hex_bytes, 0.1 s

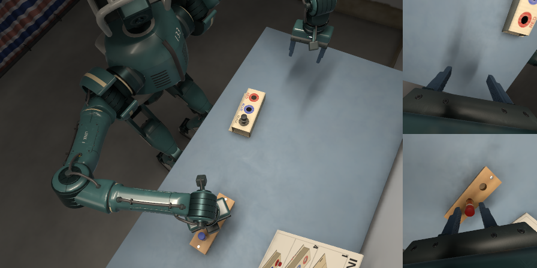R -75 833 122, 0 100 0, 93 0 37, 42. L 255 765 642, 0 100 -1, -91 0 42, 81. Base. Camera 907, -11 89 43, 99 12 0

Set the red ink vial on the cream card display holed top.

8007FF804800800800DCF800800800800800800437800800800
